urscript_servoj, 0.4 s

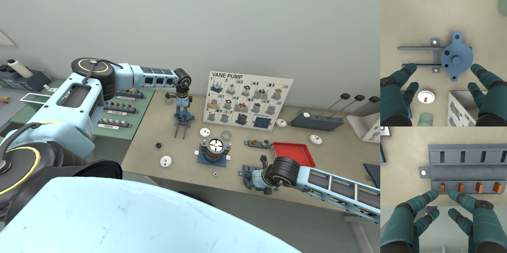R joints 73 60 -114 127 -122 66 -26, 312 -204 833, 0 0 -100, 21 -98 0, 16, tips 19 -16 131, 19 16 131, -19 16 131, -19 -16 131. L joints 86 38 -110 75 -87 67 49, 543 232 883, 0 0 -100, 98 20 0, 88, tips 18 52 131, 19 -52 131, -19 -53 131, -19 52 131. Torso joints 762. Base. Head 21 57. Camera 119 25 1449, 51 20 -84, 37 -93 0
servoj([1.2718, 1.0507, -1.9876, 2.2120, -2.1365, 1.1479, -0.4594]) # right
rq_move(220) # right
set_thumb([0.019, -0.016, 0.131]) # right
set_index([0.019, 0.016, 0.131]) # right
set_middle([-0.019, 0.016, 0.131]) # right
set_ring([-0.019, -0.016, 0.131]) # right
servoj([1.4952, 0.6558, -1.9272, 1.3146, -1.5258, 1.1618, 0.8629]) # left
rq_move(54) # left
set_thumb([0.018, 0.052, 0.131]) # left
set_index([0.019, -0.052, 0.131]) # left
set_middle([-0.019, -0.053, 0.131]) # left
set_ring([-0.019, 0.052, 0.131]) # left
set_torso([0.762])
set_base([0.000, 0.000, 0.0000])
set_head([0.3745, 0.9909])

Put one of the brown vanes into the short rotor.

servoj([1.2569, 1.0337, -1.9917, 2.1933, -2.1497, 1.1364, -0.4514]) # right
set_middle([-0.019, 0.016, 0.132]) # right
rq_move(55) # left
set_middle([-0.019, -0.052, 0.131]) # left
set_base([0.000, 0.000, 0.0001])
